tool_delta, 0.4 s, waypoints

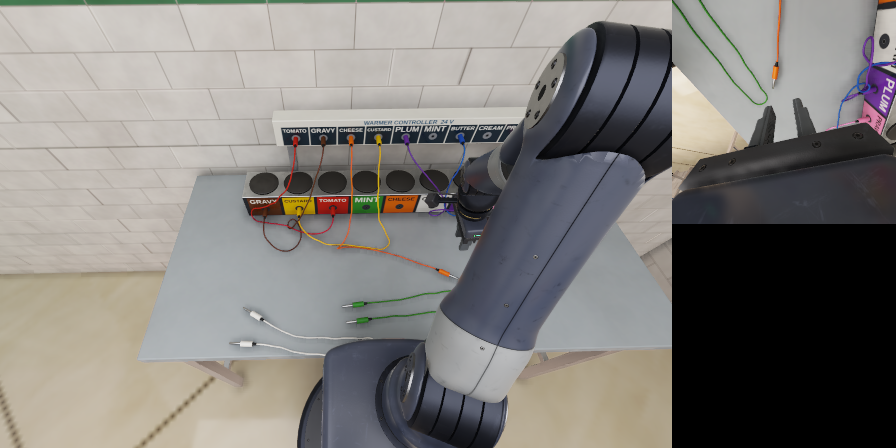R 310 628 394, 16 99 0, 1 0 100, 28. Base. Head 0 55. Camera 1571, 0 82 57, 100 0 0

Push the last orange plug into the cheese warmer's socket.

R521488591509500554500
